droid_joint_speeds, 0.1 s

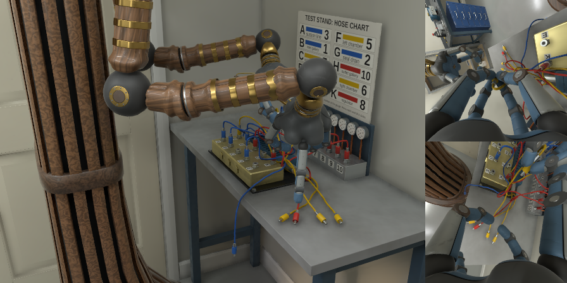R joints 14 -16 21 117 42 -107 2, 395 -314 1026, 20 54 -82, 90 -43 -6, 18, tips 0 -19 163, 140 0 163, 0 19 163, -146 0 158. L joints -29 2 3 98 51 -93 -38, 433 -170 1064, -27 -73 -63, -45 67 -59, 9, tips 0 13 178, 15 0 179, 0 -15 178, -14 0 178. Torso joints 678. Camera -202 -1204 1485, 35 86 -38, 92 -39 -3

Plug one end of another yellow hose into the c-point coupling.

[-0.02, -0.19, -0.13, 0.03, -0.48, 0.40, 0.33, 0.91, 0.000, 0.000, 0.000, 0.024, 0.000, -0.025, 0.000, 0.000, 0.000, 0.000, 0.000, 0.000, 0.02, 0.05, -0.02, 0.04, -0.22, -0.30, -0.30, 1.00, 0.000, 0.000, 0.000, 0.000, 0.000, 0.000, 0.000, 0.000, 0.000, 0.000, 0.000, 0.000, 0.000]
